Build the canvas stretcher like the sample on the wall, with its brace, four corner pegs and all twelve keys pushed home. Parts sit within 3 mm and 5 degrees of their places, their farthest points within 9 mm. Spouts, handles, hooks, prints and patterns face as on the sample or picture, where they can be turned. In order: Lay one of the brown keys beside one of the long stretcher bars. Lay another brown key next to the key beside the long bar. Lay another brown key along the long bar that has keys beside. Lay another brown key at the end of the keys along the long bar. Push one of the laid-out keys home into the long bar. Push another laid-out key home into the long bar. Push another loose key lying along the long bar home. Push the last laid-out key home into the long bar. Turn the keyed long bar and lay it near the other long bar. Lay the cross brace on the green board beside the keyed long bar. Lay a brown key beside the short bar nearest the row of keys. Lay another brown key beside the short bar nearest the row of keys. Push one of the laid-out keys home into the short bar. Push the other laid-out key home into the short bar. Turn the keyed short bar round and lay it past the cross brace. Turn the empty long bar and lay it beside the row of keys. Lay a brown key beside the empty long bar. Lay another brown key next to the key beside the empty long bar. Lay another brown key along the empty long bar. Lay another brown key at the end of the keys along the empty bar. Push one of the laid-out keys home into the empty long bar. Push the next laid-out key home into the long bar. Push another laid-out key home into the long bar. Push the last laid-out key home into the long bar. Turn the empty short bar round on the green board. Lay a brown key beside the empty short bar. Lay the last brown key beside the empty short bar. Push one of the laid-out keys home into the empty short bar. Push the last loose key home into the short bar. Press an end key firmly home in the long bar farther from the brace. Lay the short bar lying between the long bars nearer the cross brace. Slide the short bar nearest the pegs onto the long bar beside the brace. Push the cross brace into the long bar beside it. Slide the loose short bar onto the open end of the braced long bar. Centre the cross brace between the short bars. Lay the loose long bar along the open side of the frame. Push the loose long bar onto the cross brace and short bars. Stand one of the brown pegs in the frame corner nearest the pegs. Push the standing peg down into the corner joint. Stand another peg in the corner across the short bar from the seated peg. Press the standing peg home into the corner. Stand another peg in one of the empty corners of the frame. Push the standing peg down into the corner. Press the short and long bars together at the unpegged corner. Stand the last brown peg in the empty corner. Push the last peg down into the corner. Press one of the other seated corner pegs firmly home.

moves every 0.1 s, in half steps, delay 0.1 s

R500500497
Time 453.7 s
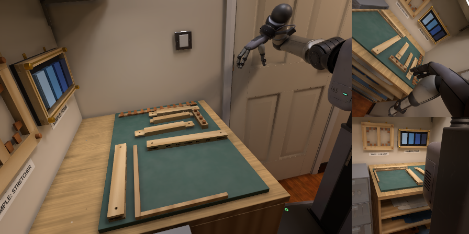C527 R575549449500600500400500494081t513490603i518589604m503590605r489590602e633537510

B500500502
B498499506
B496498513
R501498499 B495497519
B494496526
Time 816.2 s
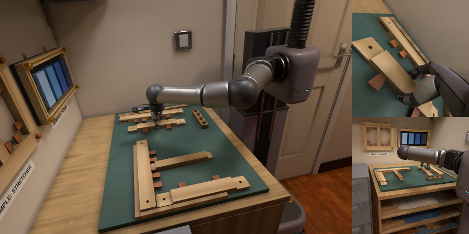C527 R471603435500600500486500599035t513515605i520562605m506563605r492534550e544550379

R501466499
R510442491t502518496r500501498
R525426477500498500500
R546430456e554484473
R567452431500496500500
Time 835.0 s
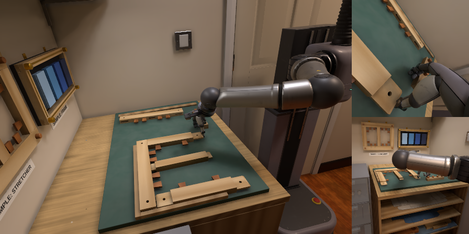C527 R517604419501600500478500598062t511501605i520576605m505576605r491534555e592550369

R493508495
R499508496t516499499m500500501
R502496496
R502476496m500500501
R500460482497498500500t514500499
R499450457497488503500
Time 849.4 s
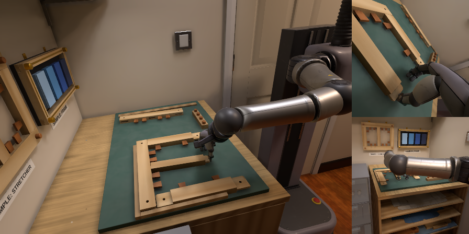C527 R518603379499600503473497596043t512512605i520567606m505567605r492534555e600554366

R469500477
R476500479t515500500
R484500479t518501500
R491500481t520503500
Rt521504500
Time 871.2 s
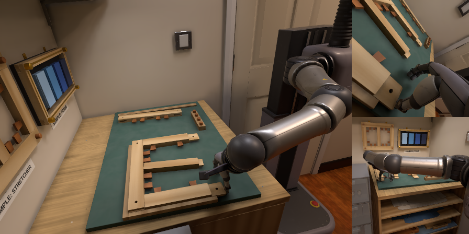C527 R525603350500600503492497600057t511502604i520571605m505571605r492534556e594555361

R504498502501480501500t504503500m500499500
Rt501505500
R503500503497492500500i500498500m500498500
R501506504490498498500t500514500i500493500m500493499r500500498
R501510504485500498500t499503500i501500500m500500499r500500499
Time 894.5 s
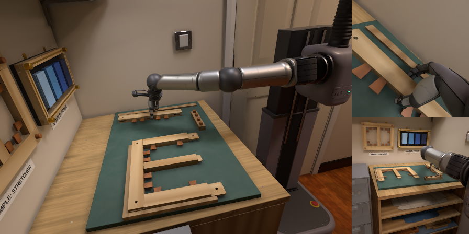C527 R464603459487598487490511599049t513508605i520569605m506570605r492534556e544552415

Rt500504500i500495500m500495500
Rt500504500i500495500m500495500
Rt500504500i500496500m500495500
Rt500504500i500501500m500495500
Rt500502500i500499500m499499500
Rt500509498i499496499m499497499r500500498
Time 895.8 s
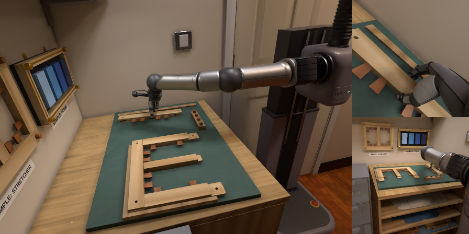C527 R464603459487598487490512599035t513514604i520562605m505562605r492534551e544552415

Rr500500498
R503486497
R503464497
R509442495500504500500r500501498
R520426490500512500500
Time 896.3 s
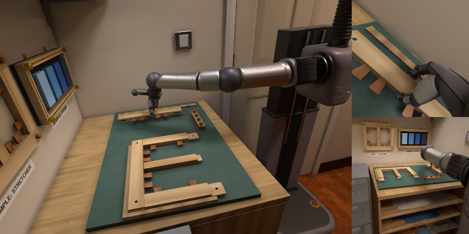C527 R464599459487598487490512599035t513515604i520562605m505563605r492534549e544551414

R535432482500526500500
R548454476500544500500
R558476469500558500500r500501499
R567490467500566500500
R570494464500568500500
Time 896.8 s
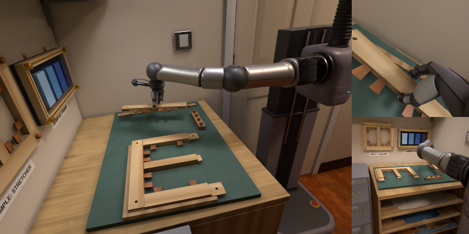C527 R472590454484598491520512597035t513515604i520562605m505563605r492536547e546549406

R574496463500570500500
R574498463500570500500
R574498463500570500500
R571498463500570500500
R571498463500568500500
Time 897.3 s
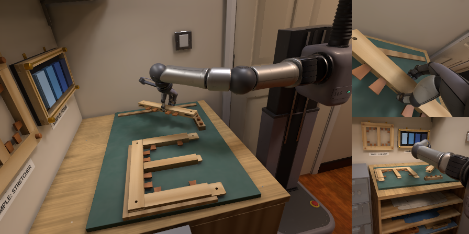C527 R487590447481598499563513576035t513515604i520562605m505563605r492536547e550547398

R571498463500568500500
R571498463500568500500
R571496463499568499500
R570498464499568499500
R563498468499562499500
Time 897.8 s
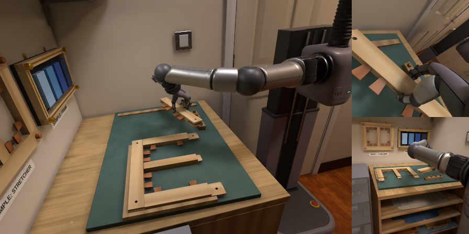C527 R501590440483598508591513538035t513515604i520562605m505563605r492536547e553546392

R551498473501548499500
R535498482501532499500e508486490
R520498490500518500500
hold
hold
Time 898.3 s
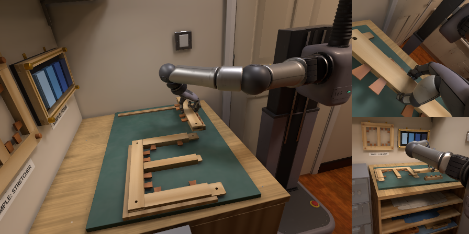C527 R507590437485598512598513516035t513515604i520562605m505563605r492536547e555544389

hold
hold
B503500500
Rt502517496 B512501500
B524503500
B537504499
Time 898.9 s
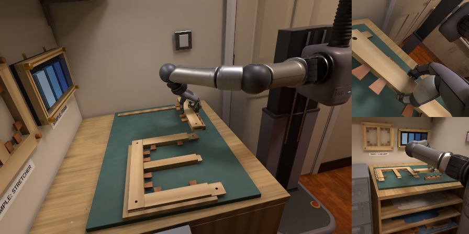C527 R508590436486598511598513516035t513515604i520562605m505563605r492536547e556544387

B547505499
B555506499
B560506499
B562506499
B562506499
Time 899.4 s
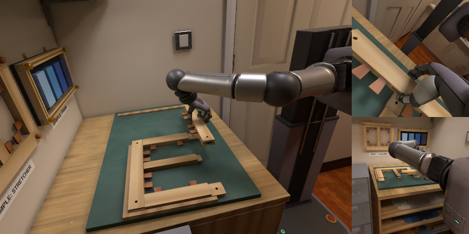C527 R516590410486598512598513515035t513514604i520562605m505563605r492536547e564544362

B558506499
B552506499
B544505499
B534504499
B522502500
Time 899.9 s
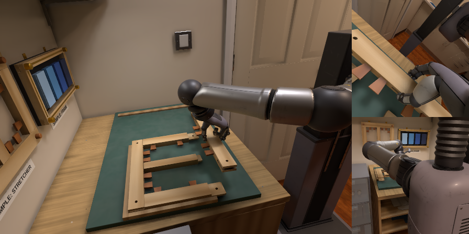C527 R525590379485598512598513515035t513514604i520562605m505563605r492536547e573544330

B509501500
hold
hold
hold
hold
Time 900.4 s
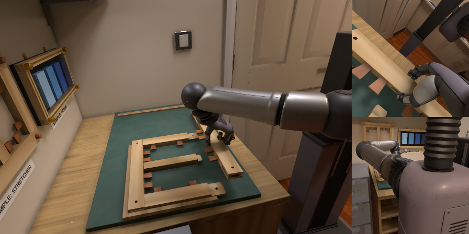C527 R526590377486598512598513515035t513514604i520562605m505563605r492536547e574544328

hold
hold
hold
R503512500
R504528499
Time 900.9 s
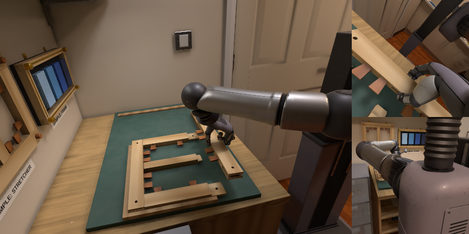C527 R526590376486598512598513515035t513514604i520562605m505563605r492536547e574544328

R504548499
R504558499
R506556497
R506544497
R504526499
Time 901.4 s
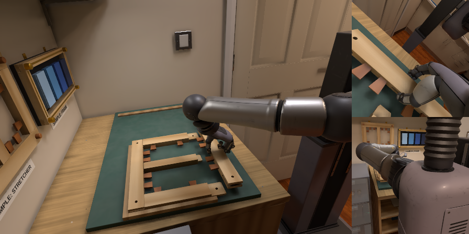C527 R526600376486598512598513515035t513514604i520562605m505563605r492536547e574546328

hold
hold
hold
R499500499
R494500497
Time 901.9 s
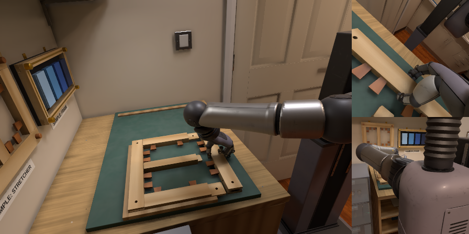C527 R527603376486598512598513515035t513514604i520562605m505562605r492536547e573546328

R492500494
R490500495500502500500
R490500495
R489500497
R489500497
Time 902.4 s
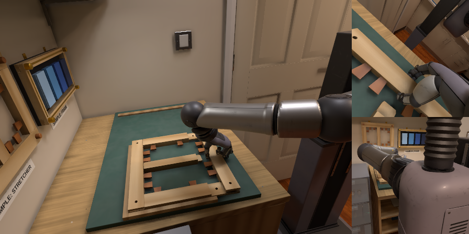C527 R525603375486598512598512514035t513515604i520562605m506563605r492536547e572547330

R489500497
Rt502516497i498489498m500490497
R493500498
hold
hold
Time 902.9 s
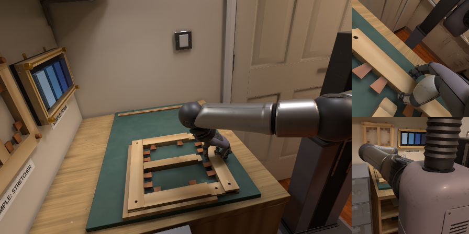C527 R524603374486598512598512514035t513516604i519564605m506564605r492536547e572547331

hold
Rt501511499i499491499m500491498
Rt500504500i500497500m500497500
Rt500499500i500501500m500501500
Rt500498500i500502500m500502500
Rt500497500i500503500m500503500
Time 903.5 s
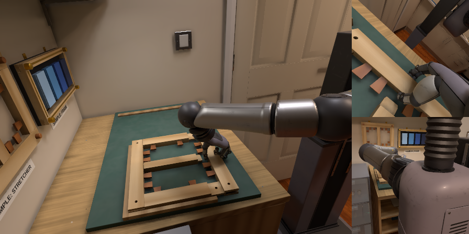C527 R523603374486598512598512514039t512515604i520566606m506566605r492536547e571547331

Rt500496500i500503500m500503500
hold
Rm500503501
R503496500m500503501
R503476500
R501456499500494500500m500503501
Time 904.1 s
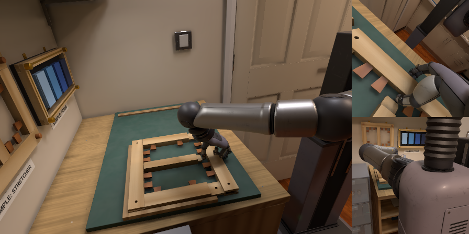C527 R523602375486598512598512514045t512511604i520569606m506569605r492536547e572547331

R500450500500472497500m500500499r500499502
R500460503502446493500t500495500i500504500m500503500r500498505
R500476503502422490500t500487500i500512500m500511500r500498506
R499486501502408487500t500480499i500519499m500519500r500499505
R497492500501402486500r500500504
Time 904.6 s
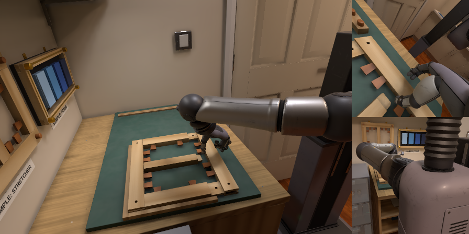C527 R522595375486599509592510537056t512506605i520574606m506574606r492534551e574545327

R496496501501400486500
R497498503501398486500
R497498503502398487500r500500501
R499498501502398487500e543484461
R497498500502400487500
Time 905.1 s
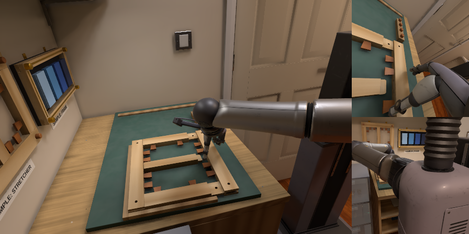C527 R521595375492600501547503588081t512490603i520589604m506589605r492534555e582542318

R497498500503400489500
R496498501506400492500
R499498501507398499500
R499496501508400503500
R500496503508408506500
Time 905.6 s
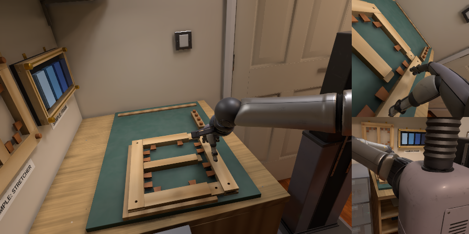C527 R521595375498600500478500598081t512490603i520589604m506589605r492534556e590534313

R500496503508416509500
R500498503508422509500
R501498504508428509500
R501498504507432507500
R501498504505438506500e490408674
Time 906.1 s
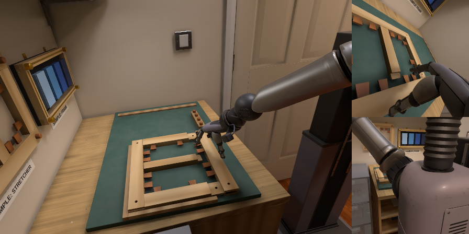C527 R520595375493600502427494568081t512490603i520589604m506589605r492534556e593509328

R500500503504450504500e492448623
R499500499503460506500e494480565
R499500496501468504500e495496524
R500500494501470504500e495500507
R503500497501472501500e494502503
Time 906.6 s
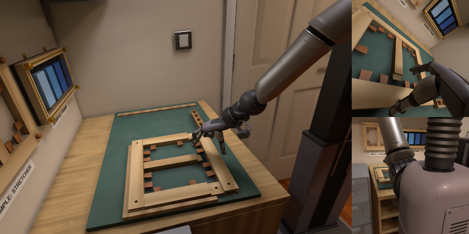C527 R519595376488599502408488537081t512490603i520589604m506589605r492534556e592497351

R504500499501472501500e494504503
R504500499501472501500e494504503
R501500499503458503500e488508505
R500500500505438506500e478514506
R501506501505436506500e470522500
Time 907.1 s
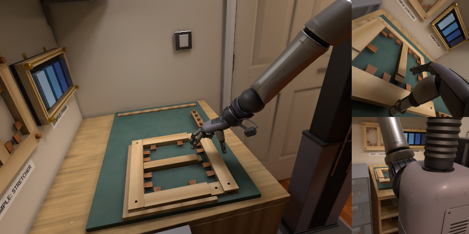C527 R519595376486599500402486515081t512490603i520589604m506589605r492534556e590498351

R503512500504446504500e467530490
R504514499501466501500e472528487
R503508497500482500500
hold
hold
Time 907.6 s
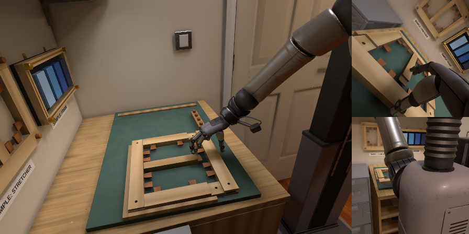C527 R519597375484599497402484485081t512490603i520589604m506589605r492534556e586503350

hold
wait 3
R501500501
hold
hold
hold
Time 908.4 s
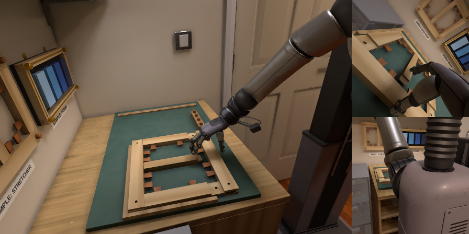C527 R519597376484599497403484485081t512490603i520589604m506589605r492534556e585503350

R501506501500500506500t500501500i500499500m499498500e490512492
R501512504500500508500t500505502i500498501m499497501e482522484
R501520504t501520504i500489503m500488501r500500498e478530479
R501522504t500501500i500499500m500499500r499500500e480530481
R501520501500500500500t500497499r500500501e482526484
R499516499502500496500t500495499i500504499r500500501e487522485
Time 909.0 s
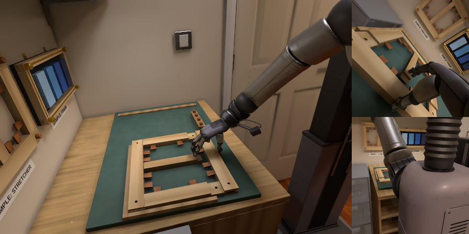C527 R519600377481598497403480485075t513496605i520583606m505583606r491534555e582508347

R499516499500500494500e488520484
R501516499502500493500t500501500i500499500m500499500e488522484
R499516499500500494500t500509502i500496501m500496501r500500499e489522485
R496516498500500497500t500520503i500490502m500490501r500500498e489522485
Rt501535500i499482503m500482501r500500497e489522485
